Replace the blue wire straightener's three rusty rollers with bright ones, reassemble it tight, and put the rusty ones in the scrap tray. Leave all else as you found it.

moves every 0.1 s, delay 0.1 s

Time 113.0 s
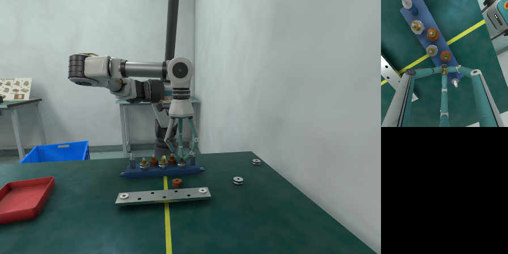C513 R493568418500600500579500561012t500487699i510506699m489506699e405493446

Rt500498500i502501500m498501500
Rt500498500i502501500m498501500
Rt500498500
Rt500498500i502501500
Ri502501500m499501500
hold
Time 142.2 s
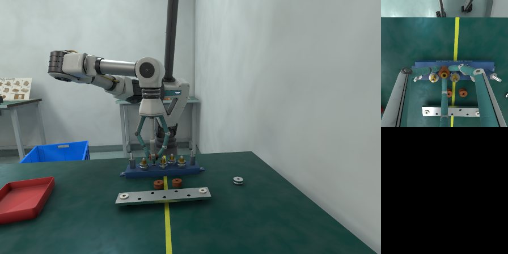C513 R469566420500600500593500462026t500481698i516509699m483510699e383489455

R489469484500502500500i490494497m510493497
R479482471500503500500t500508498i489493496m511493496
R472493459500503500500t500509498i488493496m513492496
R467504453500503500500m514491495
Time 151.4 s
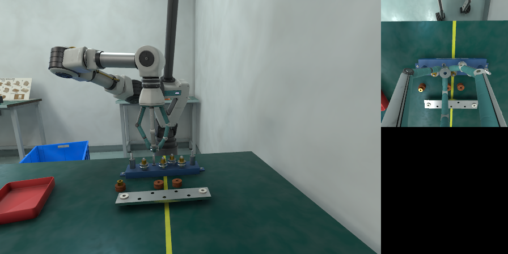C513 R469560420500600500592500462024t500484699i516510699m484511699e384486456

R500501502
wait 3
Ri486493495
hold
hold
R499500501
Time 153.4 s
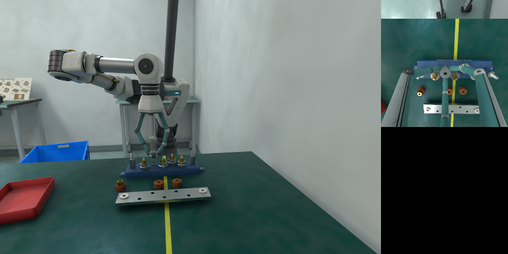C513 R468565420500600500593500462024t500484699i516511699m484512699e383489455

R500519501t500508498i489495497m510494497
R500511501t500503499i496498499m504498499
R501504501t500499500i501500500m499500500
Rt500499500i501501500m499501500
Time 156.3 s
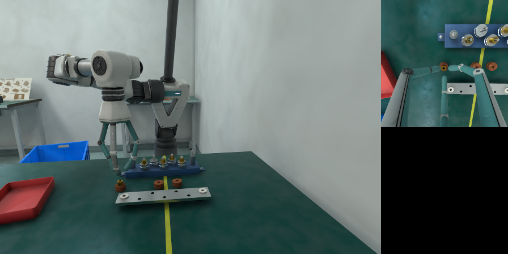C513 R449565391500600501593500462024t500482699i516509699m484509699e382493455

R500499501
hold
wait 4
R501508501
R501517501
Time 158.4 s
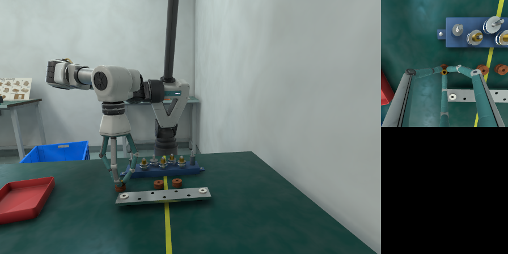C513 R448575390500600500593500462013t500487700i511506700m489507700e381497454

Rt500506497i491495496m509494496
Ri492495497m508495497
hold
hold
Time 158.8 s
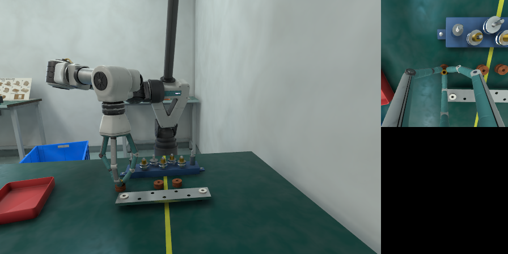C513 R448575390500600500593500462011t500488699i510506699m490506699e381497454

R501490502
R502480503e503492501
R505467508e503488502
R510460515e503485503
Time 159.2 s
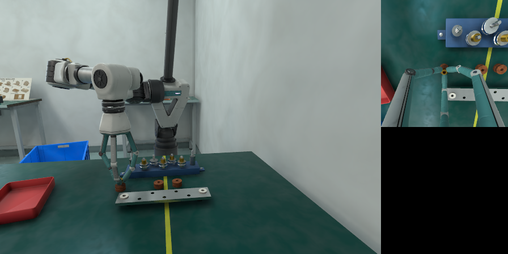C513 R448572390500600500593500462011t500488699i510506699m490506699e381496454

R518460527e504484503
R525465538e503483504
R532473548e503486503
R535483554e504488503
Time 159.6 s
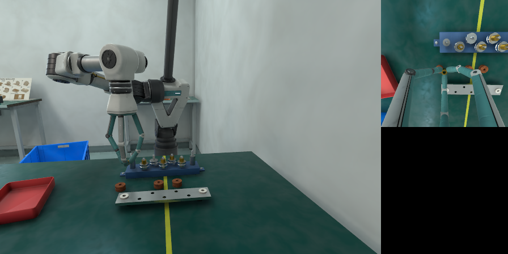C513 R454560397500600500593500462011t500488699i510506699m490506699e381490456

R535495553e506492500
R531502548e506495499
R523511536e505501497
R514516522i493494497m507494497e502505497
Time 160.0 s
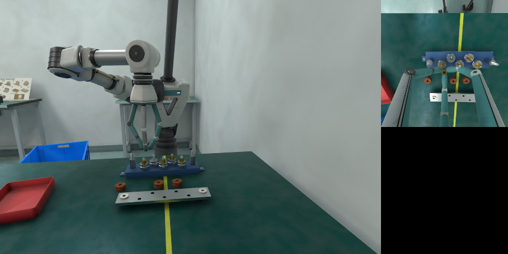C513 R465556415500600499593500462011t500488699i510506699m490506699e383486456

R506513510
R502507504
hold
hold
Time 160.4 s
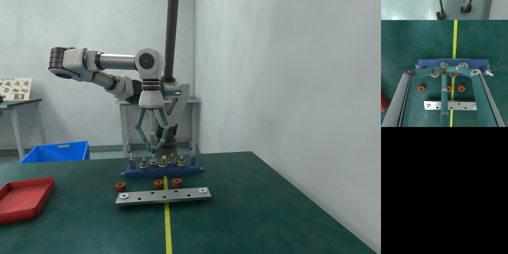C513 R469561420500600500592500462011t500487699i510505699m490506699e384486456

hold
hold
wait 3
R501504501
R501508501
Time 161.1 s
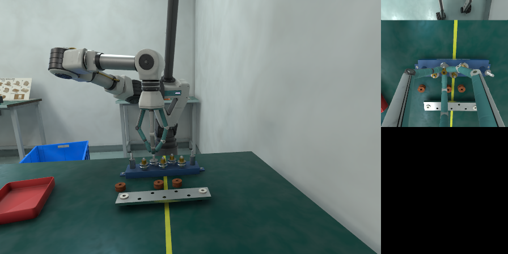C513 R469561420500600500593500462011t500487699i510505699m490506699e384487456

R501508501
hold
hold
hold
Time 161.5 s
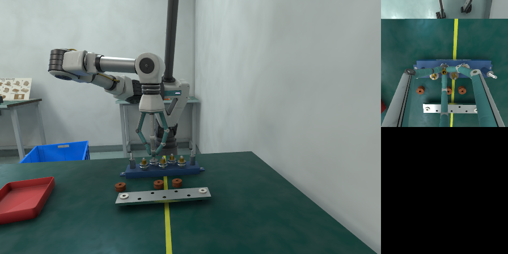C513 R469564420500600500593500462011t500487699i510505699m490506699e384488455

R501503501
R501507501
R501510501
R500509501t500505499i495496498m506496498
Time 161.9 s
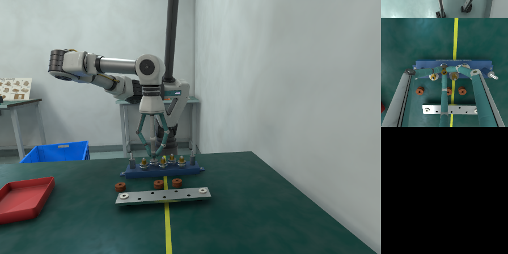C513 R469566420500600500593500462011t500487699i510505699m490506699e384488455

Rt500502499i498499499m502499499
Rt500499500i501500500m499500500
R501499501t500499500i501501500m499501500
Rt500498500i502501500m498501500
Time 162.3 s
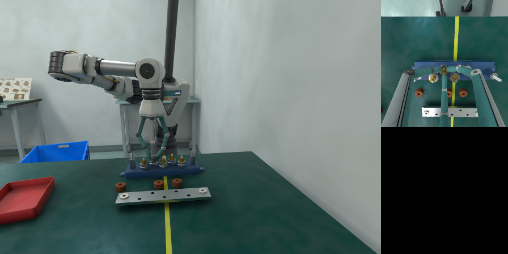C513 R469568420500600500593500462013t500486699i511506699m489506699e384489455

Rt500498500i502501500m498501500
hold
Ri502501500m498501500
Ri502501500m498501500
Rt500499500
Ri501501500
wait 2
R500490502
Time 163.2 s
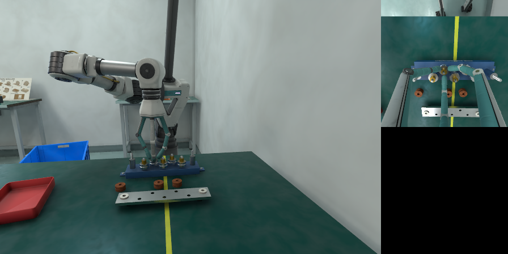C513 R469568420500600500593500462021t500483699i515508699m485508699e384490455

R500480501500501500500t500496500i503502500m497502500
R501471500500504500500t500491500i508505500m492505500
R502468498500509500500t500486500i512507500m488507500e505486503
R505474486500515500500t500484500i514508500m486509500
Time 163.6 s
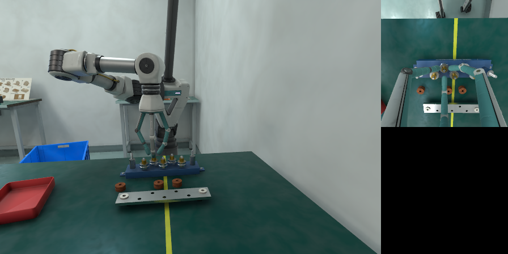C513 R469563420500600500592500461030t500478699i518511699m482510699e384488455

R509481473500522500500t500483500i515509500m485509500
R514491458500526500500t500487500i512507500m488507500
R517497448500527501500e539498485
R518499444499527500500e542501485
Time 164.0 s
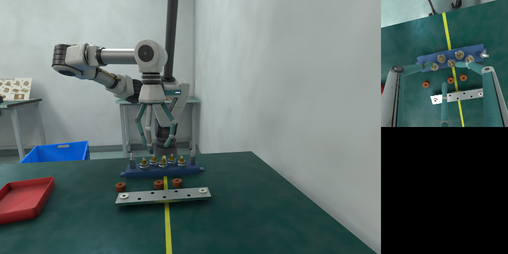C513 R471556414500600500583500444067t500459699i534520699m466520700e389484454

R518501442499527500500e546502485
R518504442499527500500e550506485
R518509442499527500500
R517514445499527500500
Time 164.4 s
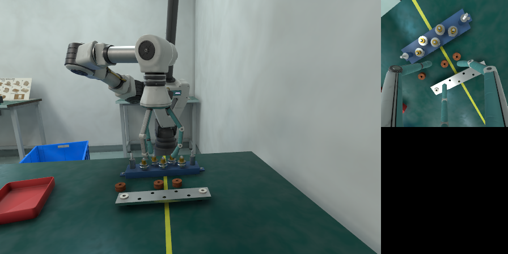C513 R477556394500600501561501421077t500455699i539522699m461523699e405484449

R515519452498528500500
R511523465498528501500
R507524479498526501500e528517494
R503515491499518500500e514511498
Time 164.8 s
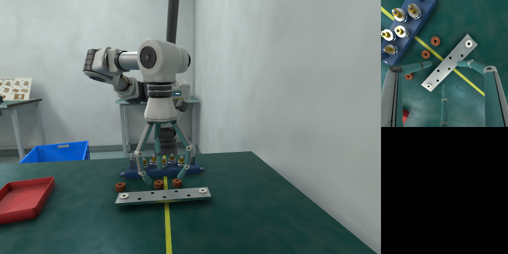C513 R483563374500600501527501404077t500455699i539522699m461523699e422490444

Re507506499
R500501501
hold
hold
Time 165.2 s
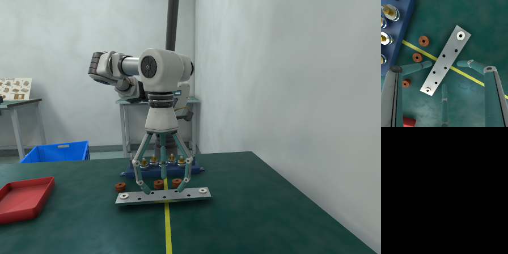C513 R483567371500600501512501401077t500455699i539522699m461523699e425492444

R500498502
hold
hold
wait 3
R500509501
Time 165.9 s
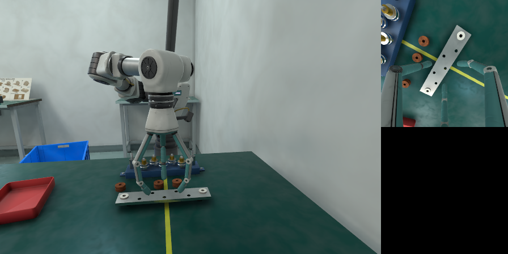C513 R483567371500600500512500401077t500455699i539522699m461523699e425492444

R501518501
R501524501
R500521501
R500513502
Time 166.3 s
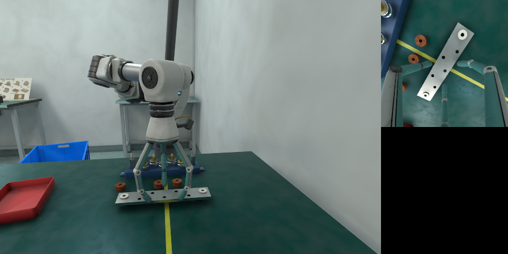C513 R484574371500600501512501401077t500455699i539522699m461523699e425494443

hold
hold
Rt500503500i498499500m502498500
Rt500505500i496498500m504497500
hold
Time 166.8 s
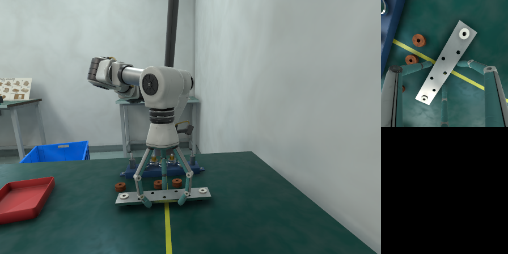C513 R484576371500600500512500401076t500455699i539522699m462522699e424496443

Rt500505500i496498500m504498500
Rt500504500i496497500m504498500
Rt500504500i496497500m504498500
Rt500499500i496497500m499500500
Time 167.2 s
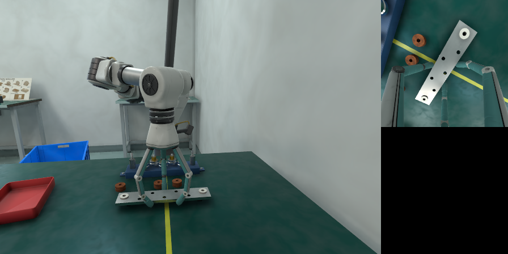C513 R484576371500600500512500401066t500461699i534520700m466520700e424496443

Ri496497500m499500500
Ri496497500
Ri496497500
Rt500503500i497498499m504498499
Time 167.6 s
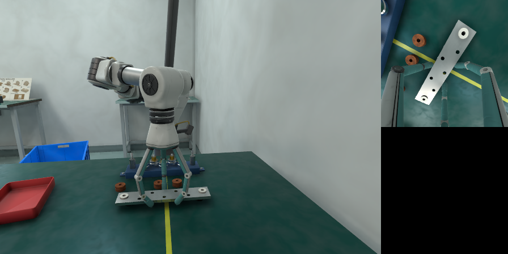C513 R484576371500600500512500401064t500459699i530518700m466520700e424496443

Rt500508499i493495498m510494498
Rt500513498i488492497m514492497
Ri489491497m510492498
Rt500515498i491490498m507492499
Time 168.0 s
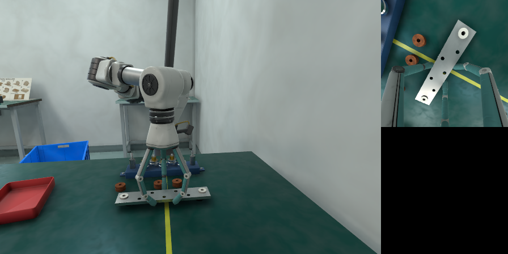C513 R484576371500600500512500401054t500461699i524517699m475518698e424496443

Rt500514498i494489498m504491499
Rt500513498i495489498
Ri495488498m503490499
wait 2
R500493502i497488498m502490498
R500487502
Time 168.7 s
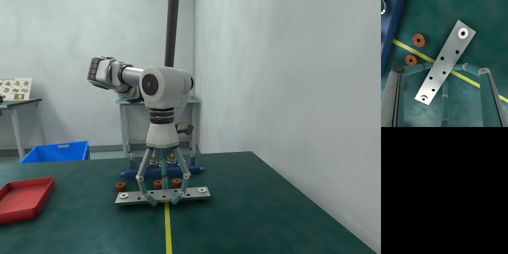C513 R484576371500600500512500401053t500461699i523516699m475516699e424496443

R500474505e503490503
R499463510e500482505
R498456519i498488498m501491499
R496458529
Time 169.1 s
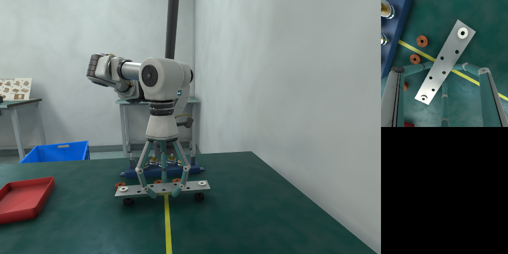C513 R483570372500600500512500401053t500460699i524516699m475516698e424492444

R495465539
R494473545
R494481550e468485510
R493487551e469486511
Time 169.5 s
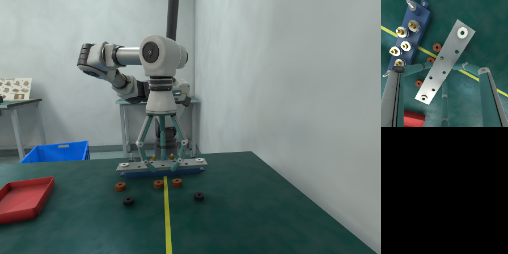C513 R482558383500600500512500401053t500460699i524515699m474516699e414484447

R493491553
R494494553501499500500
R494497552
R494500548e476497509
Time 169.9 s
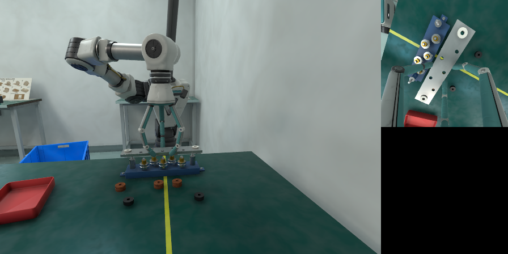C513 R479555401500600500512500401053t500460699i524515699m474516699e402479452

R495506537e483500506
R497510525e490503502
R499510513e496505499
hold
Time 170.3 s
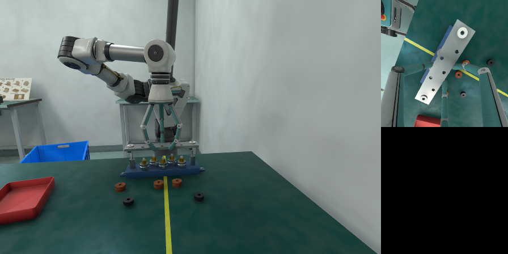C513 R477557414500600500513500401053t500460699i524515699m474516699e395478455

hold
hold
hold
hold
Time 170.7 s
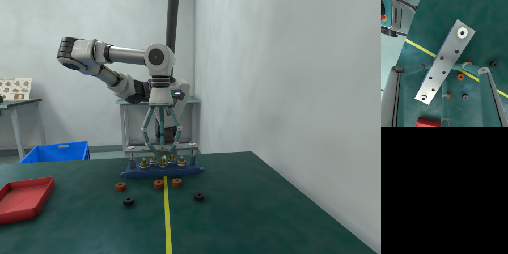C513 R477558416500600500513500401053t500460699i524515699m474516699e394478455

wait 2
R502500500
R502503500
R502506500499501500500
R501507500
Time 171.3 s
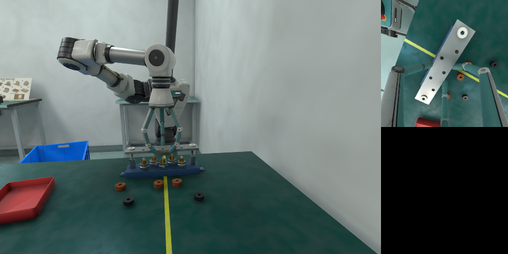C513 R478559415500600500513500401053t500460699i524515699m474516699e394479455

R501505501
R501501501500500500500
hold
Rt500515497i497490498m500491499
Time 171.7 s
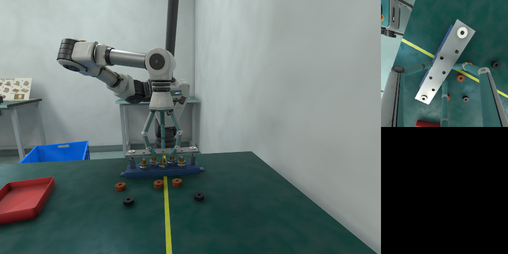C513 R478561415500600500512500401053t500459699i524515699m475516699e394480454

R500498502
hold
hold
hold
